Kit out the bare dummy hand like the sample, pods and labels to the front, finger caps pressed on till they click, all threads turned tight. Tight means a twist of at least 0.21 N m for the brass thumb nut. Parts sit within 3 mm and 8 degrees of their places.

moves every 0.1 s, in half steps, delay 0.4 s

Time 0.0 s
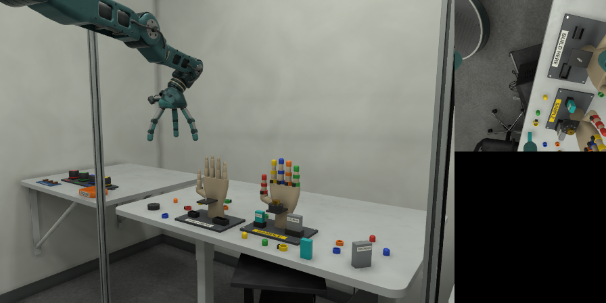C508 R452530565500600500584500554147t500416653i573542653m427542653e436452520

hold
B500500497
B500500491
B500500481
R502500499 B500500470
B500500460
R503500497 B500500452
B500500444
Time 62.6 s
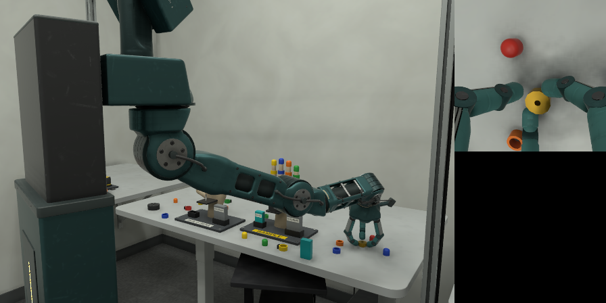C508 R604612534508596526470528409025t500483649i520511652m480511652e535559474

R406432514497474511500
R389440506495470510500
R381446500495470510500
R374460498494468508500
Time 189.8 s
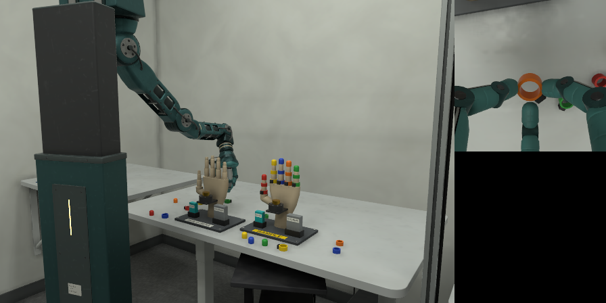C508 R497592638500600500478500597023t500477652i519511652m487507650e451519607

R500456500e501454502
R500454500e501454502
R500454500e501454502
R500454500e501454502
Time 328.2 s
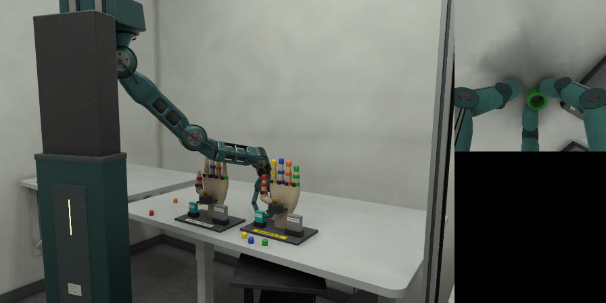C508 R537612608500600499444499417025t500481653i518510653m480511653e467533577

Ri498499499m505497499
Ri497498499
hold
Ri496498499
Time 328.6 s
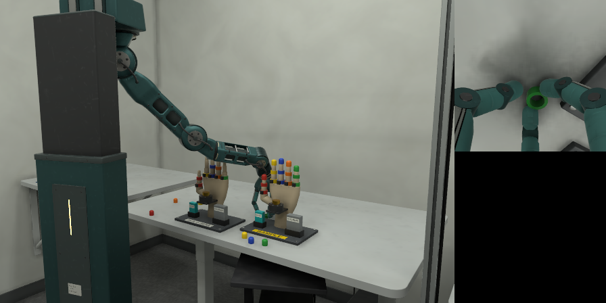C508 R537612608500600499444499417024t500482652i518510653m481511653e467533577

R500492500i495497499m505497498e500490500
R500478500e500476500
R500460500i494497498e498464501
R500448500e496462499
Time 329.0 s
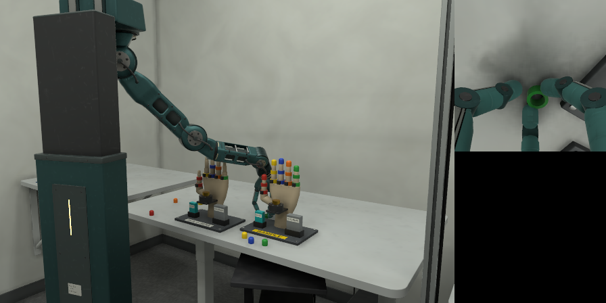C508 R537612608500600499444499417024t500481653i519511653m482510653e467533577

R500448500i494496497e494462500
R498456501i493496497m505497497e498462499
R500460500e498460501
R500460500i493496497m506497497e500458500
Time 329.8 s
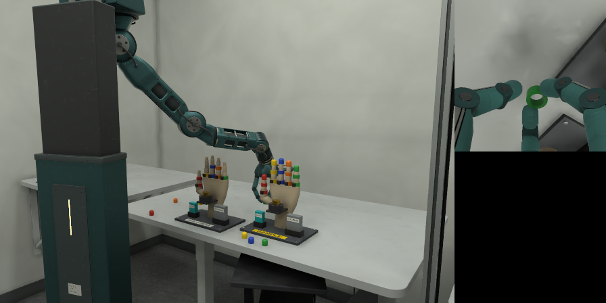C508 R537597608500600499444499417023t500481653i518510653m482510653e466521576

R500480500m507496497e505460503
Re502478501
Ri492495497
Rm508495497
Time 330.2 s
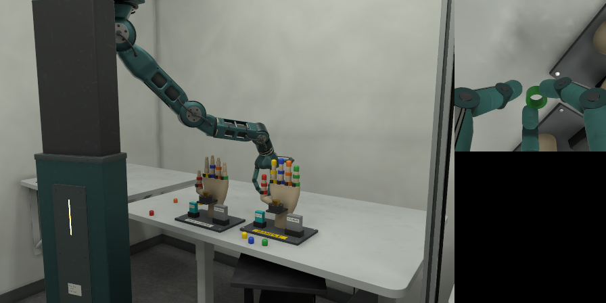C508 R537588608500600499444500417023t500481653i517510653m482510653e466512576

hold
Ri492495496
R498494501
R500488500i491495496m509495496
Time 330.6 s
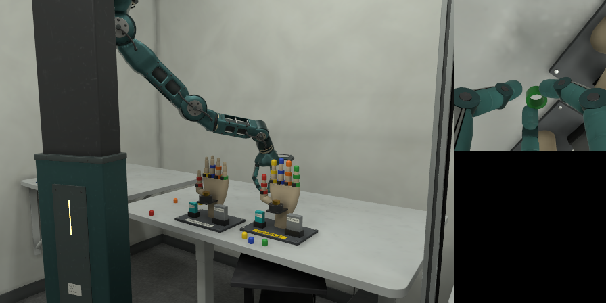C508 R537587608500600499444500417023t500481653i517510653m482510653e467507577

R496476501500498500500
R490462503501494502500
R474452504504486505500i491495496
R452444502504476507500
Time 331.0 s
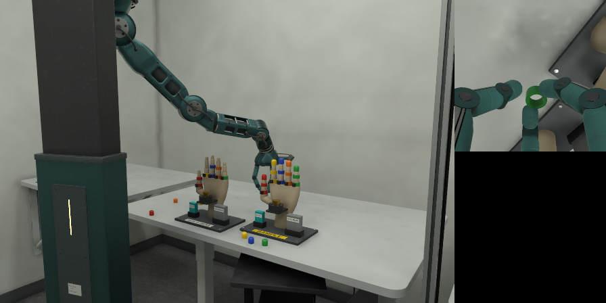C508 R537586608500600500444500417023t500481653i517510653m482510653e467508576

R435440499507470508500m510494495
R425438495506470507500
R420436493506468505500i491495495
R416436490503466503500m510494495
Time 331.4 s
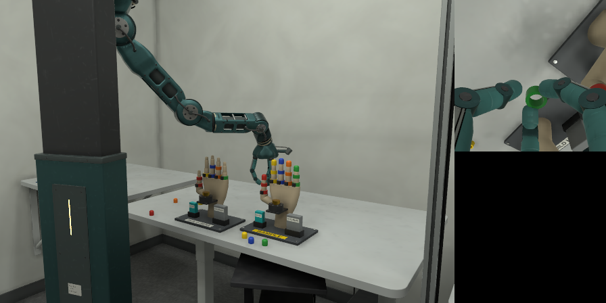C508 R533578608498600501449500414023t500481653i517510653m482510653e463511575

R416436485501466502500i490494495
R416436479499466498500
R424442477498468494500
R437454477496474495500
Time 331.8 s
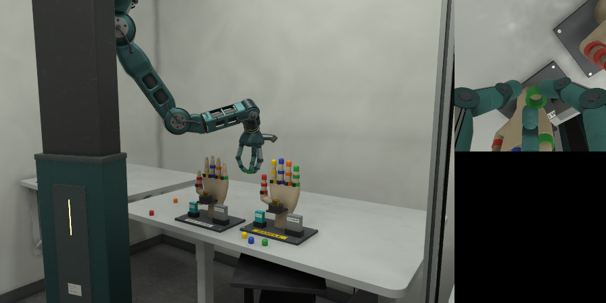C508 R518565607495600504470502405022t500481653i517510653m483510653e454518572

R450470480494480495500m511494495
R463488482497484497500
R476504489498490499500
R488518495
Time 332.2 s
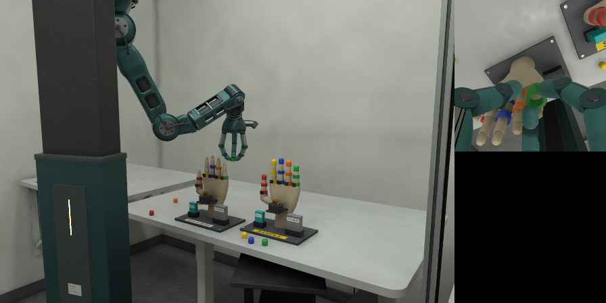C508 R501553603498600502492502400022t500481653i517510652m483510653e444523569

R498518499500498500500i489494496
R500512500
Ri489493495
Rm511493495
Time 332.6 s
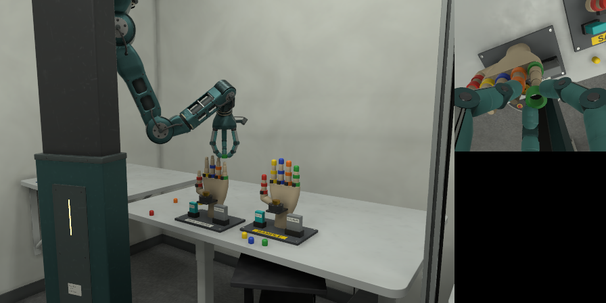C508 R495551599500600500502500400022t500481653i517510652m483510653e439525568

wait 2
R501500498i488493494
R501504498m512493494
R501508498
R500512500
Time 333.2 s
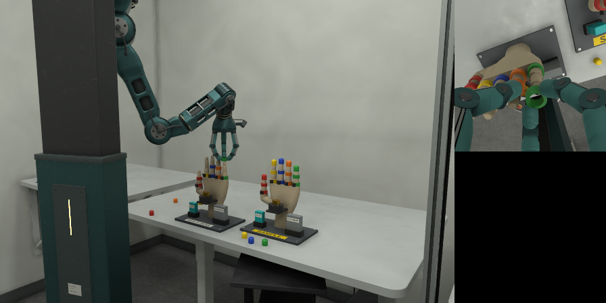C508 R494553599500600500502500400022t500481653i517510653m483510653e438526567

R500512500
R500512500
R500512500i487493493
R500512500
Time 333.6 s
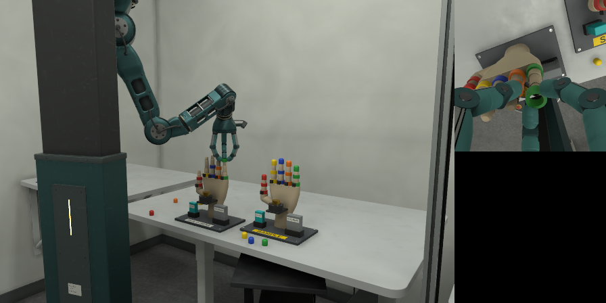C508 R495554599500600500502500400022t500481653i517510653m483510653e438526567

R500512500
R500512500
R500512500
R500512500
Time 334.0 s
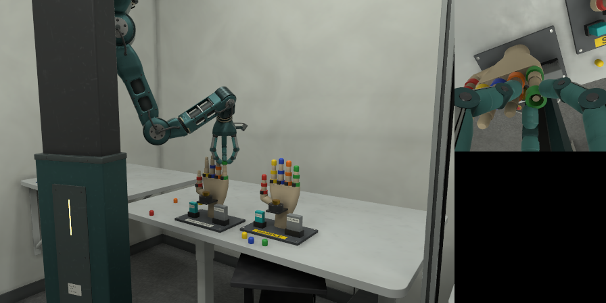C508 R495557599500600500502500400022t500481653i517510653m483510653e437526567

R500512500m513493494
R500512500
R500512500
R500512500
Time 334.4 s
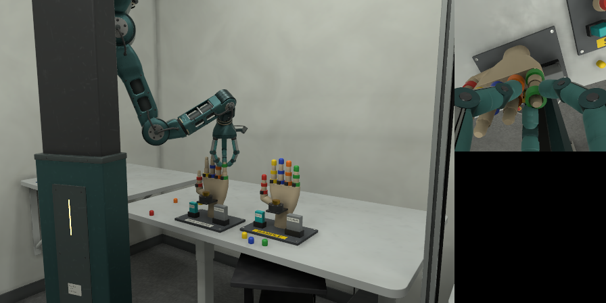C508 R495559599500600500502500400022t500481653i517510653m483510653e436527567

R500510500m513492493
R500510500
hold
Ri487492493
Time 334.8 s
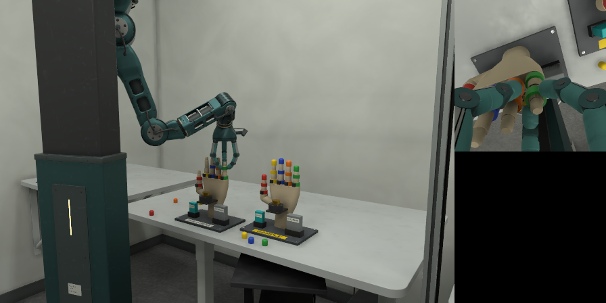C508 R495562599500600500502500400022t500481653i517510653m483510653e435527567

R500500500
hold
Rt500497500i489494494m511494494
Rt500494500i493496494m507496494
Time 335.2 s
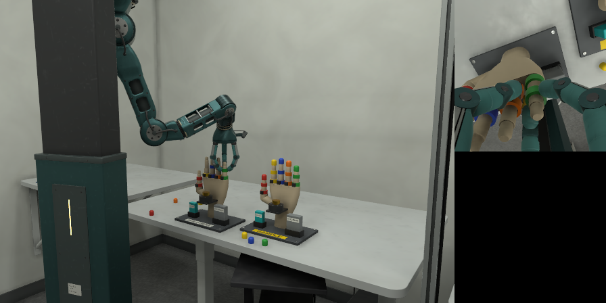C508 R495564599500600500502500400022t500481653i517510653m483510653e434527566

hold
Ri494497495m506497495
Ri495497496m505497496
Ri495497497m504497497
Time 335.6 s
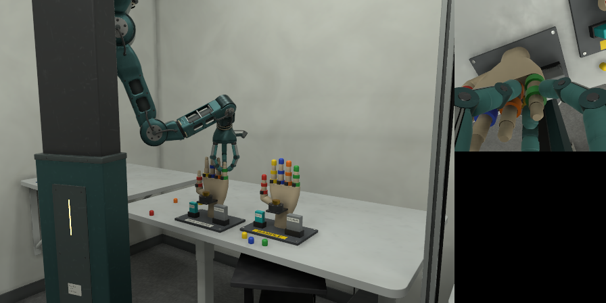C508 R495564599500600500502500400023t500479653i517510652m483510652e434527566

Ri496498498m504498498
Ri497498499m503498499
Rm502499500
Ri498499500
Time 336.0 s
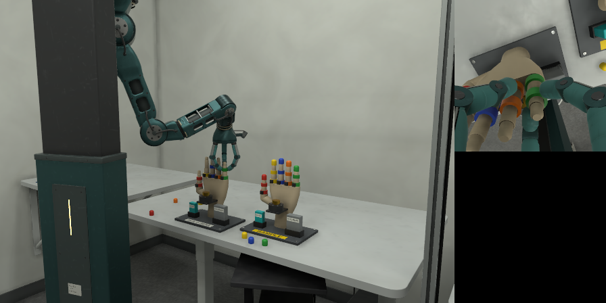C508 R495564599500600500502500400027t500475653i518510650m483510650e434527566

Ri499499500m501499500
Ri499500501m501499501
Ri500500501m500500501
hold
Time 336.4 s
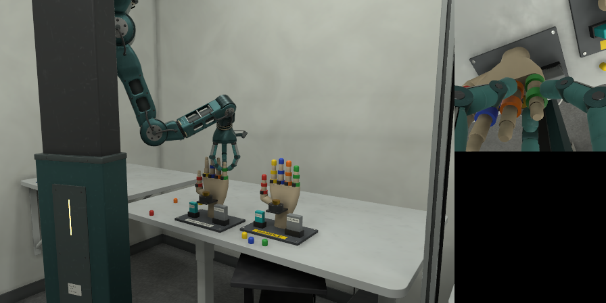C508 R495564599500600500502500400028t500475653i518510650m482511650e434527566

Ri501500500m499500500
Rt500498500i503502501m497502501
Ri504502501m496502501
hold
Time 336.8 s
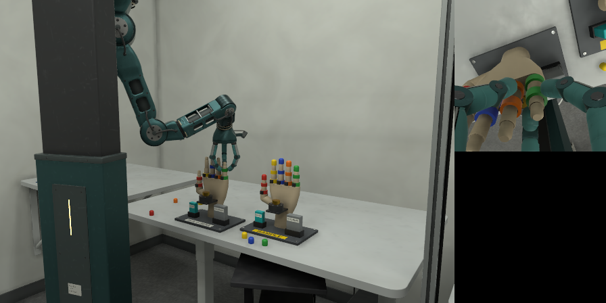C508 R495564599500600500502500400029t500475653i519511652m481511652e434527566

Ri502501500
hold
hold
R500488500
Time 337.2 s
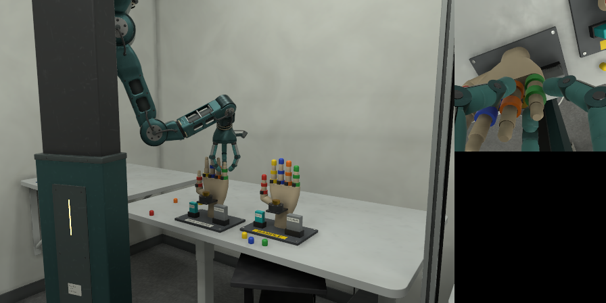C508 R495564599500600500502500400034t500473653i522513652m478513652e434527566

R500472500t500499500i501501500m499501500
R501454502
R501444502498502501500
R502448512499504502500
R503460524497506505500
R501470539497510505500
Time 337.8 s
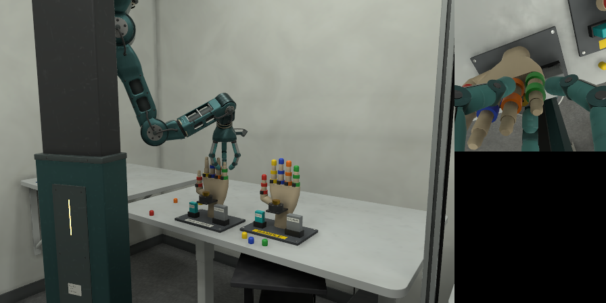C508 R495561599500600500502500400036t500473653i523513652m477513653e435527567

R502478554497512503500
R496492570501512498500
R489508583503510495500
R480536592504510493500
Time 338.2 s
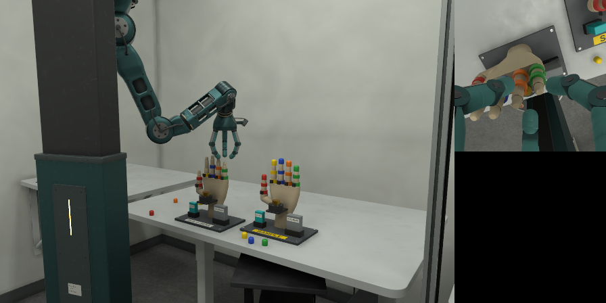C508 R495551601499600499500499400038t500472653i524514652m476514653e440525569

R472558596502510491500
R466576594500508494500
R461586587499508498500
R457592580499506502500
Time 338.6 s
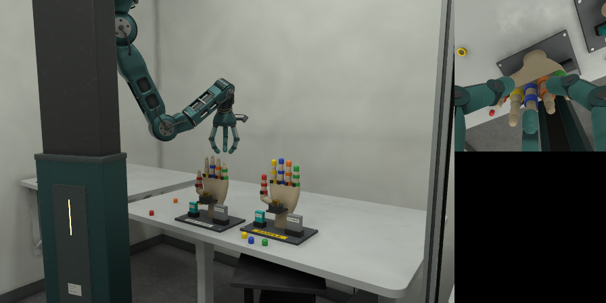C508 R494549615499600499492499400038t500472653i524514652m476514653e441524574

R453596575501506502500
R449598567502504501500
R444600558502502501500
R442598549502502501500
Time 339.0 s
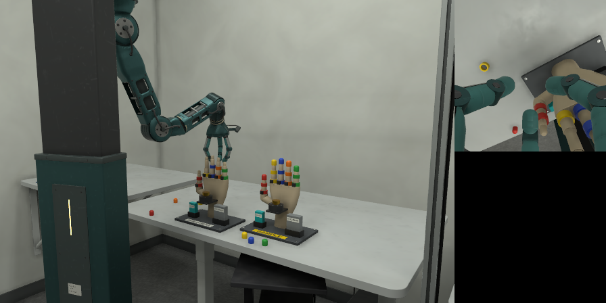C508 R488563634502600498485499401038t500472653i524514652m476514653e434525579

R443594540
R452582527
R465568515
R481546506
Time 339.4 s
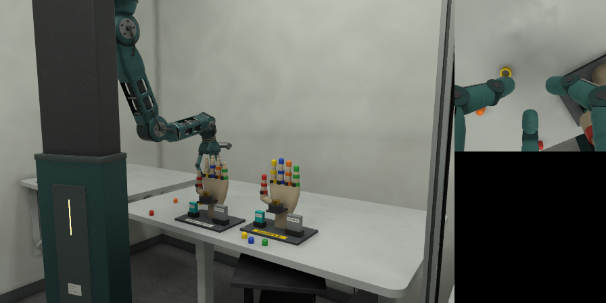C508 R477583648500600498482498402038t500472653i524514652m476514653e430525583

R492528502502500499500
R498512501
hold
hold
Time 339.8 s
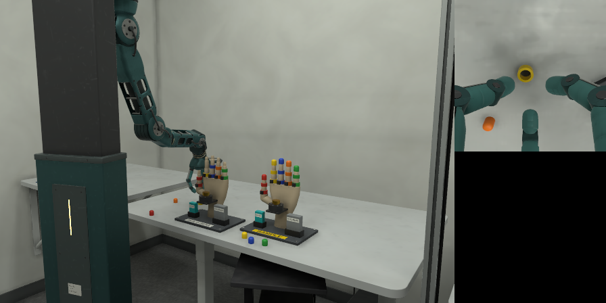C508 R467600654500600498482498402038t500472653i524514652m476514653e428525585

hold
R498506501
R496512499
R496522501502500499500
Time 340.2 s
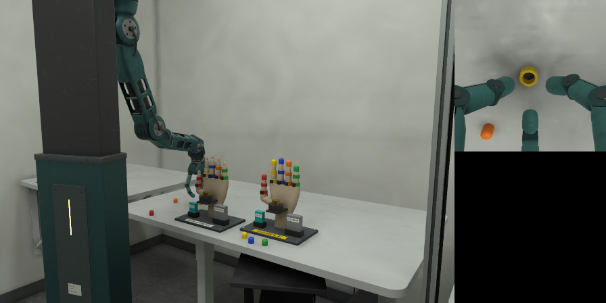C508 R466604655500600499482499402038t500472653i524514652m476514653e428525586

R496528501
R498528501
R498524501
R500518500
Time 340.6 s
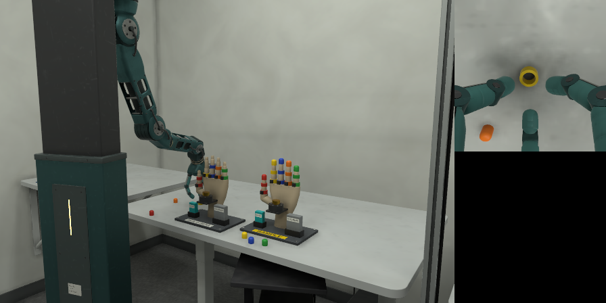C508 R466605655500600499482499402038t500472653i524514652m476514653e428525586

R500512500
hold
hold
hold
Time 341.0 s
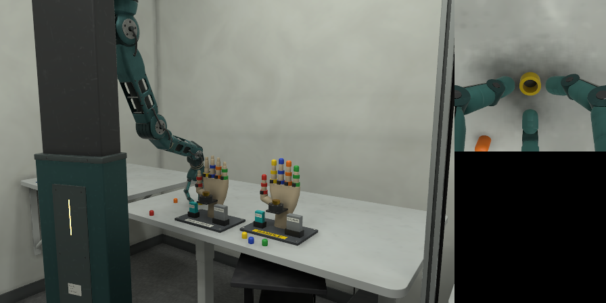C508 R465611655500600500482500402038t500472653i524514652m476514653e429524588

Rt500505500i496498500m505497500
hold
Rt500506500i496498500m505497500
Rt500505500i496498500m504498500
Rt500501500i499499500m501499500
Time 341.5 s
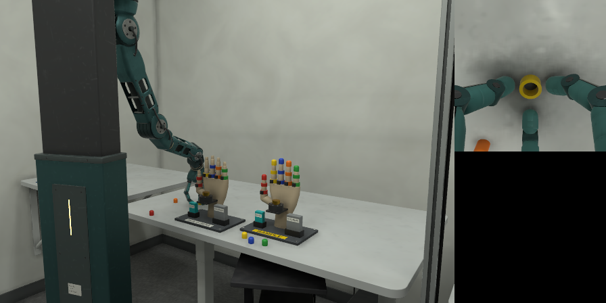C508 R465612655500600500482500402038t500472653i524514652m476514653e429524589

Rt500504498i495497498m506497498
Rt500506497i492495496m508495496
hold
Rt500506498
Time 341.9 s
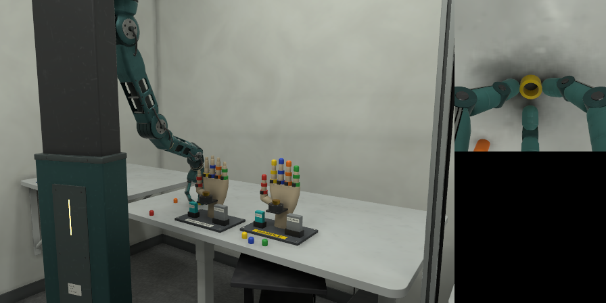C508 R465612655500600500482500402026t500479653i520511653m482511653e429524589

hold
hold
R500492500
R502484499
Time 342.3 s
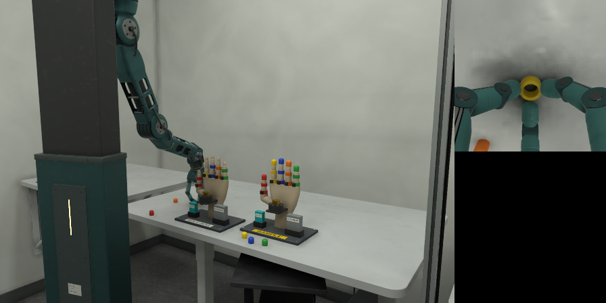C508 R465612655500600500482500402019t500480652i518510652m489506650e429524589

R507468496501502502500
R516450489501504502500
R533428471499508502500
R545412455497512505500
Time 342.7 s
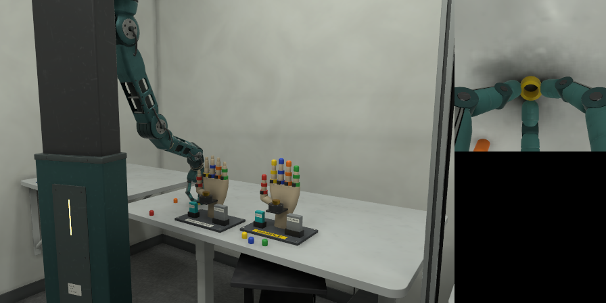C508 R465611655500600500482500402018t500481652i518510652m490506649e429524589

R549400448499514504500
R544394445501516502500
R533392442500516500500
R521390439498516501500
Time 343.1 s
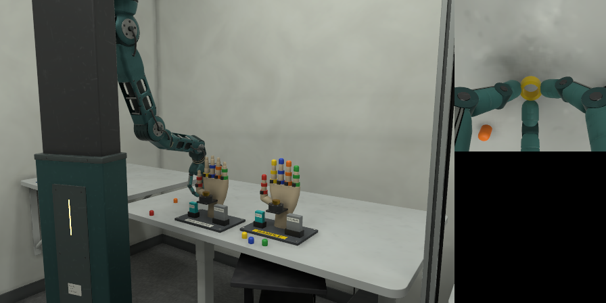C508 R469602652499600500479500402018t500481652i518510652m490506649e427526584

R510392434498518501500
R502396430498520501500
R494404425498520499500
R490414424498518499500
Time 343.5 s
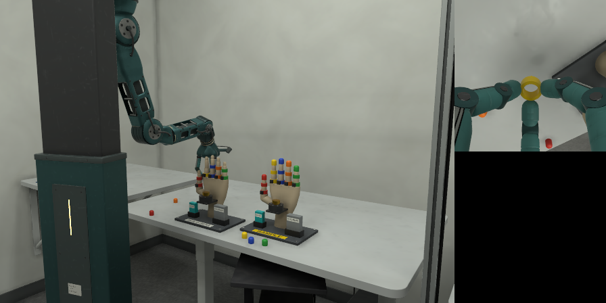C508 R478580641498600501468500405017t500481652i518510652m490506649e427528577

R488432431498518499500
R487450441498516499500
R486474454498512499500
R488492466498508501500
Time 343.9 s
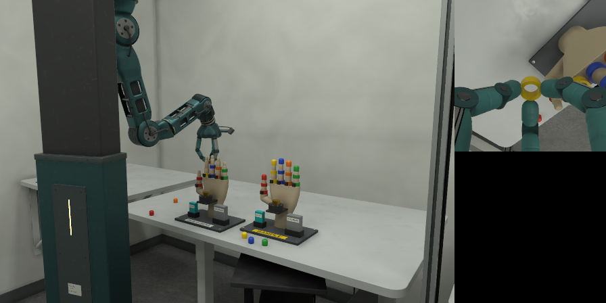C508 R479559627499600501456500410017t500481652i518510652m490506649e425529572

R492508481498506501500
R498518492
R500516500
hold
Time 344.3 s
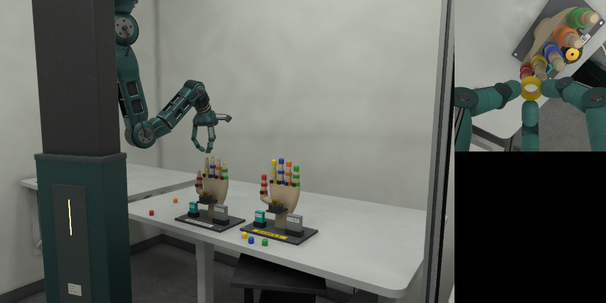C508 R476548614500600501446501416017t500481652i518510652m490506649e422530569

hold
hold
hold
R501502502
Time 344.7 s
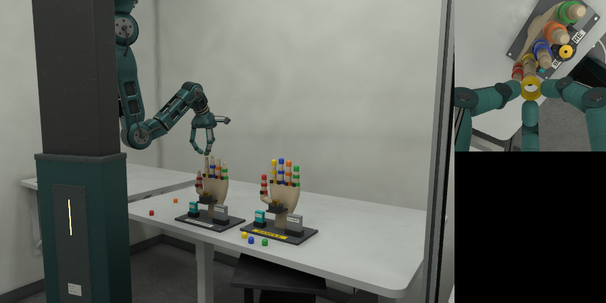C508 R475550611500600500444500417017t500481652i518510652m490506649e420530567

R501506502
R501508502
R500510500
R500512500
R499514498
R500512500
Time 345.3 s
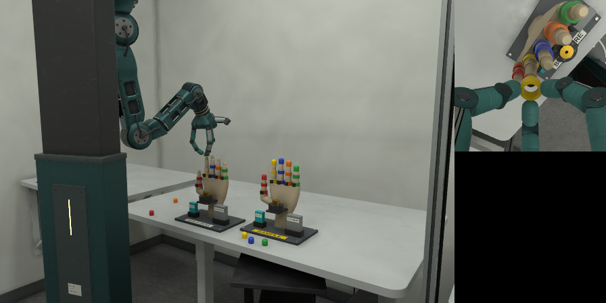C508 R475551612500600500444500417017t500481652i518510652m490506649e420530567

R500512500
R500512500
R500512500
R500512500
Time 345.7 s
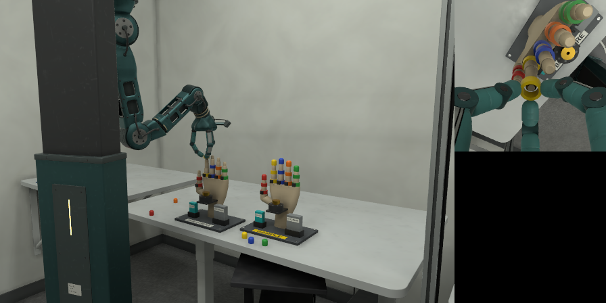C508 R475553612500600500444500417017t500481652i518510652m490506649e418530566

R500512500
R500512500
R500512500
R500512500
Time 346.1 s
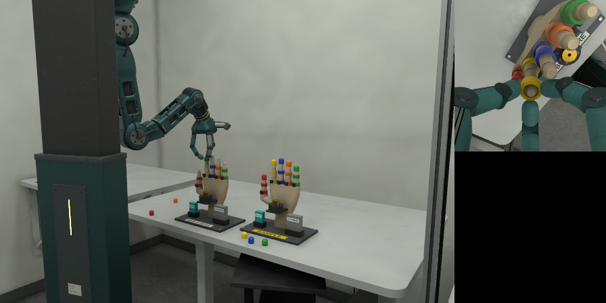C508 R475556612500600500444500417017t500481652i518510652m490506649e417530565

R500512500
R500512500
R500512500
R500512500
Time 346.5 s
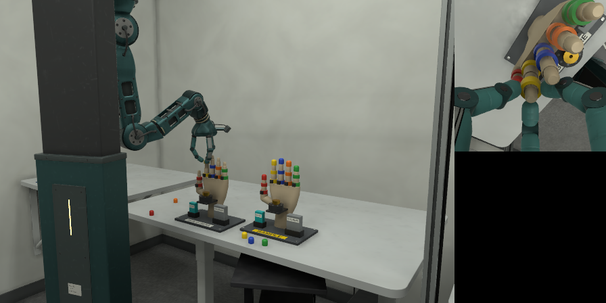C508 R475558612500600500444500417017t500481652i518510652m490506649e416531565

R500512500
hold
hold
hold
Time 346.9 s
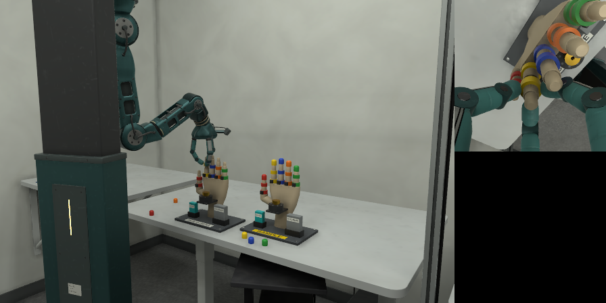C508 R475561612500600500444500417017t500481652i518510652m490506649e415531564

Rt500503499i496498499
Rt500501500i499500500
Rt500499500i501500500m499500500
Rt500498499i501501499m498501500
Rt500498499i502501499m497502500
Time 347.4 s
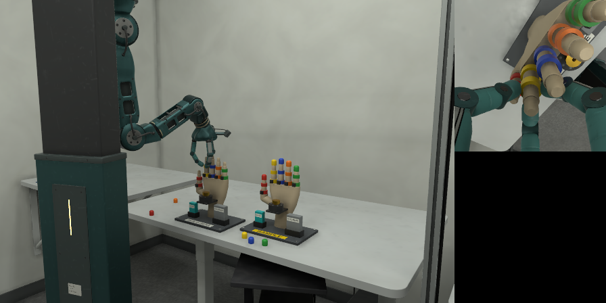C508 R475562612500600500444500417017t500481652i518510652m490506649e415531564

Rt500497500i502501500m497502500
Ri502501500
Rm494503502
Ri500500501m493504503
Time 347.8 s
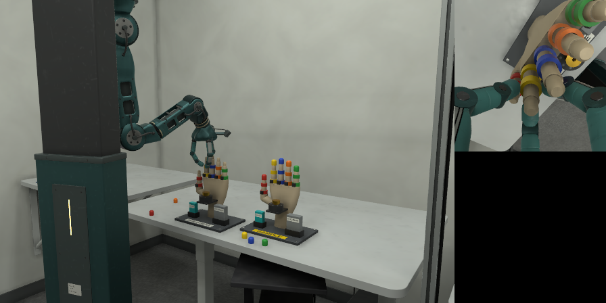C508 R475562612500600500444500417020t500479652i520511652m490506649e415531564

Rm494504503
Rt500499501m496503502
Rt500499500
hold
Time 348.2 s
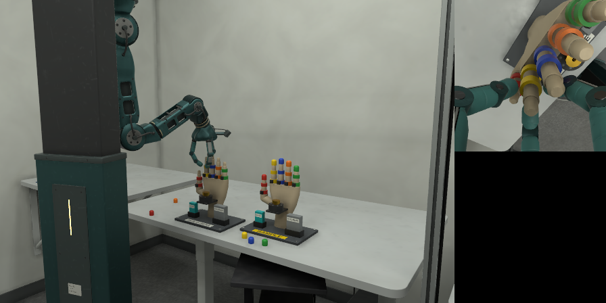C508 R475562612500600500444500417026t500476652i522512652m486508649e415531564

R500494500m499501500
R500482500
R500464500
R500446500
R500438500t500501500i498499499m501499500
